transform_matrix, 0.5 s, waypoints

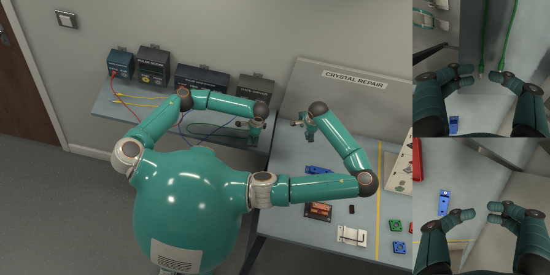R 409 -373 145, 29 0 -96, 87 41 27, 18, tips 0 -18 130, 12 17 131, -12 17 130. L 394 -173 29, 13 2 -99, 98 13 13, 22, tips 0 20 130, 12 -19 131, -12 -19 131. Base. Camera -662 -122 1650, 52 7 -85, 23 -97 6
right matrix: -0.388 0.874 0.292 0.409 0.914 0.406 -0.001 -0.373 -0.119 0.267 -0.956 0.145; gripper: 0.018; thumb: 0.000 -0.018 0.130; index: 0.012 0.017 0.131; middle: -0.012 0.017 0.130
left matrix: -0.128 0.983 0.134 0.394 0.992 0.127 0.015 -0.173 -0.002 0.135 -0.991 0.029; gripper: 0.022; thumb: 0.000 0.020 0.130; index: 0.012 -0.019 0.131; middle: -0.012 -0.019 0.131
base: 0.000 0.000 0.000

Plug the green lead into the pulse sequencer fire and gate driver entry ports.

right thumb: 0.000 -0.018 0.129
left matrix: -0.128 0.985 0.116 0.391 0.992 0.127 0.017 -0.172 0.002 0.117 -0.993 0.005
